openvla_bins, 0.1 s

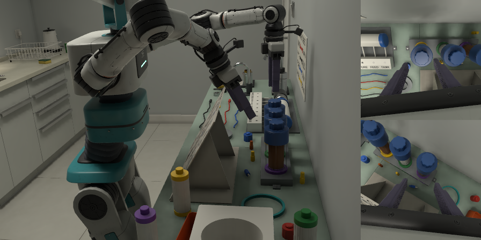R 207 -30 1243, 51 77 38, 21 31 -93, 72. L 345 -127 1458, 7 94 33, -5 34 -94, 68. Base. Camera 1444, -7 -94 -33

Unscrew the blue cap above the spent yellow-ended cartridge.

128 128 128 128 128 128 143 128 128 128 128 128 128 135 128 128 128
